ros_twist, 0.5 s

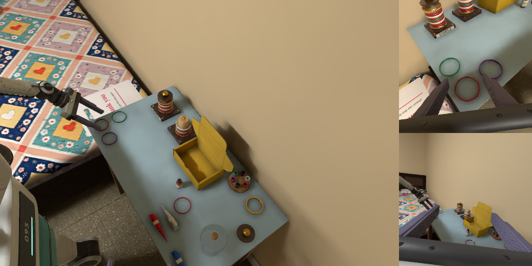R 394 -165 1126, 36 93 -7, 93 -36 0, 128. L 329 578 806, 66 -18 -73, -27 -96 0, 83. Base. Camera 438 -319 1871, 24 53 -81, 94 -32 7

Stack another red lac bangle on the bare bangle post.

right_twist: {linear: {x: 0.000, y: 0.000, z: 0.000}, angular: {x: 0.00, y: 0.00, z: 0.00}}
right_gripper: {position: 0.128}
left_twist: {linear: {x: 0.003, y: 0.001, z: -0.049}, angular: {x: 0.00, y: 0.00, z: -0.02}}
left_gripper: {position: 0.083}
cmd_vel: {linear: {x: 0.000, y: 0.000}, angular: {z: 0.000}}
